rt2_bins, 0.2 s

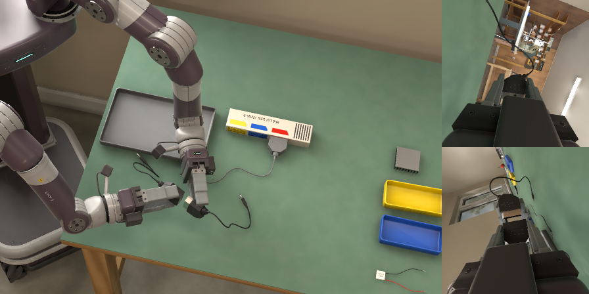R 538 244 891, 19 97 -13, -13 -11 -98, 49. L 583 297 885, 93 -35 -8, 11 9 99, 46. Camera 1194 -83 2427, -41 28 -87, 48 88 6

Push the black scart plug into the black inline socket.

0 128 128 128 128 128 128 148 128 128 128 128 128 128 158
